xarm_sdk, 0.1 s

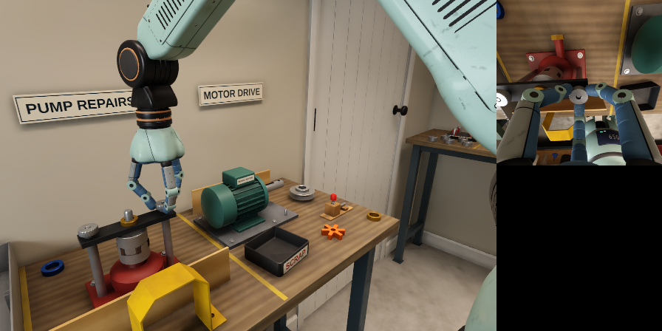R 477 174 152, 1 1 -100, -50 -87 -1, 24, tips 0 -20 146, 16 10 145, -18 10 146. Base. Camera -28 329 390, 77 -55 -31, -58 -81 -2
arm.set_servo_cartesian([477.3, 173.8, 152.1, -179.3, 0.0, -29.8])
arm.set_gripper_position(142)
arm.move_thumb(0.0, -20.2, 145.7)
arm.move_index(16.3, 9.9, 145.2)
arm.move_middle(-17.6, 10.1, 145.9)
base.move(0.0, 0.0, 0.0)

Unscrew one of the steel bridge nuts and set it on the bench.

arm.set_servo_cartesian([477.1, 173.8, 153.0, -179.5, -0.1, -0.4])
arm.set_gripper_position(52)
arm.move_thumb(0.0, -6.2, 138.7)
arm.move_index(-0.7, -0.6, 135.2)
arm.move_middle(1.4, -1.4, 134.9)
base.move(-0.1, -0.2, 0.0)
